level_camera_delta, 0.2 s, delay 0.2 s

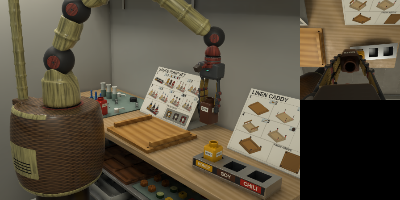R 243 416 1358, -1 100 1, 64 2 -77, 57. Base. Camera 664, 0 28 96, 100 0 0

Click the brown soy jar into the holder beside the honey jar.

R552523409499495499491 B500500500
